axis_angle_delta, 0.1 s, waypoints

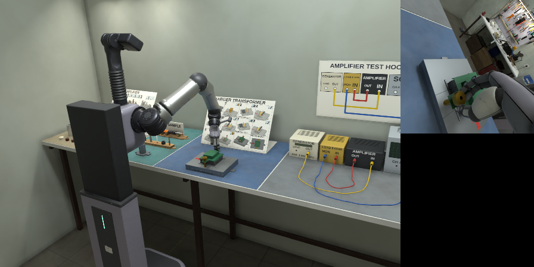R 423 -275 84, -2 0 -100, -90 -43 1, 16, tips 7 25 104, 20 55 105, 5 51 104, -8 36 47. Base. Camera -986 -1073 766, 79 50 -35, 52 -85 -6

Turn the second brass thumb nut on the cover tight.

position: 0.2 -0.3 0.0; rotation: 0.01 -0.02 1.00 32.9; gripper: 2.4; thumb: 0.2 -0.5 0.0; index: 0.0 0.5 0.0; middle: 0.0 0.5 0.0; ring: 0.0 0.0 0.0
base: 0.0 0.0 0.0
